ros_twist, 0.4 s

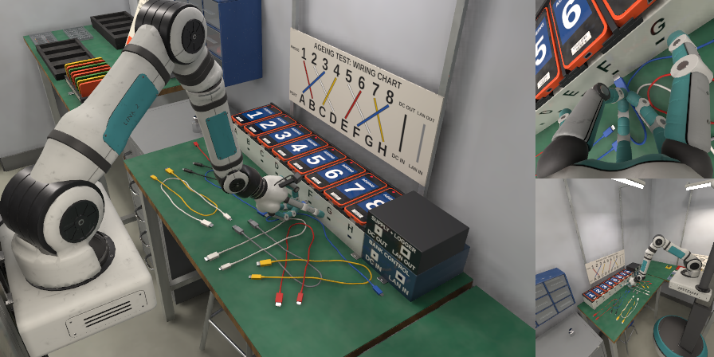R 641 200 46, 74 2 -67, -67 -2 -74, 0, tips 0 -6 144, 89 -29 145, 7 6 145, -7 5 145, -100 -32 140. Base. Camera 50 -676 861, 41 71 -57, 86 -51 -1

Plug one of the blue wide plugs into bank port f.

twist: {linear: {x: 0.016, y: 0.003, z: -0.004}, angular: {x: 0.00, y: 0.00, z: 0.00}}
gripper: {position: 0.000}
thumb: {thumb_x: 0.000, thumb_y: 0.000, thumb_z: 0.000}
index: {index_x: 0.000, index_y: 0.000, index_z: 0.000}
middle: {middle_x: 0.000, middle_y: 0.000, middle_z: 0.000}
ring: {ring_x: 0.000, ring_y: 0.000, ring_z: 0.000}
little: {little_x: 0.000, little_y: 0.000, little_z: 0.000}
cmd_vel: {linear: {x: 0.000, y: 0.000}, angular: {z: 0.000}}
